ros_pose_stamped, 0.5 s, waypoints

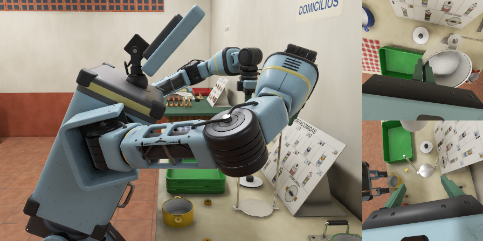R 514 -140 368, 0 53 -85, 100 0 0, 90. L 531 171 332, 0 0 -100, -11 -99 0, 4. Base. Camera 189 -928 580, 7 97 -25, 100 -7 0
right_pose: {position: {x: 0.5141, y: -0.1398, z: 0.3676}, orientation: {x: -0.679, y: -0.681, z: -0.194, w: 0.196}}
right_gripper: {position: 0.0898}
left_pose: {position: {x: 0.5312, y: 0.1712, z: 0.3322}, orientation: {x: 0.998, y: -0.056, z: 0.002, w: 0.001}}
left_gripper: {position: 0.0042}
base: {forward: 0.0000, left: 0.0000, turn_left: 0.000}

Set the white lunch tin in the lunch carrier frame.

right_pose: {position: {x: 0.5140, y: -0.1398, z: 0.3677}, orientation: {x: -0.679, y: -0.681, z: -0.194, w: 0.196}}
left_pose: {position: {x: 0.5367, y: 0.0455, z: 0.3157}, orientation: {x: 0.998, y: -0.067, z: 0.003, w: 0.001}}
left_gripper: {position: 0.0000}
base: {forward: -0.0001, left: 0.0000, turn_left: 0.000}
